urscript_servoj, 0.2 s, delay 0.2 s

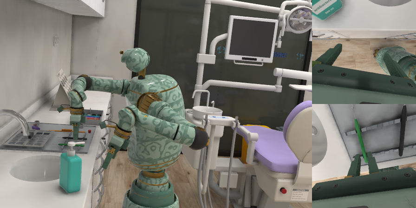R joints 109 -2 -95 87 129 -102 129, 441 86 68, -1 -1 -100, -14 -99 1, 19. L joints -54 56 79 139 121 -103 28, 304 445 81, 32 -12 -94, -34 -94 0, 110. Torso joints 231. Base. Camera 449 1788 600, -23 -95 -19, -97 21 9
servoj([1.9043, -0.0421, -1.6659, 1.5230, 2.2491, -1.7882, 2.2480]) # right
rq_move(211) # right
servoj([-0.9505, 0.9722, 1.3819, 2.4265, 2.1156, -1.7910, 0.4843]) # left
rq_move(0) # left
set_torso([0.231])
set_base([0.000, 0.000, 0.0000])

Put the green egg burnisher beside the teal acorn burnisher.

servoj([1.8576, -0.0423, -1.6880, 1.5269, 2.1841, -1.7522, 2.2391]) # right
set_base([0.000, 0.000, 0.0001])
